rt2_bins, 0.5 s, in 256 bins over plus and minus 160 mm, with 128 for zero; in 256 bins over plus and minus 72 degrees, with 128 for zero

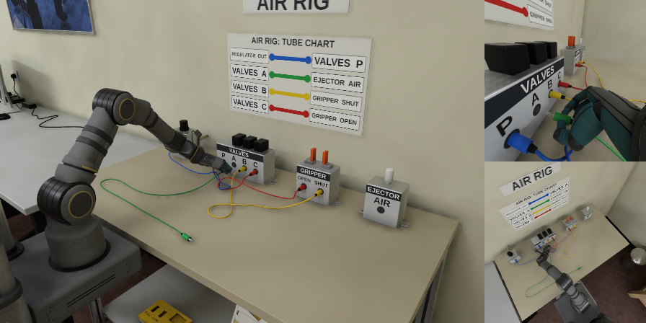R 622 -18 38, 67 -1 -74, -2 -100 0, 3, tips 14 26 91, 16 46 93, 5 38 54. Base. Camera -292 -836 602, 71 58 -40, 62 -78 -3

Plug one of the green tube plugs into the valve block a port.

0 137 128 128 128 134 124 255 128 128 128 128 128 128 128 128 128 128 128 128
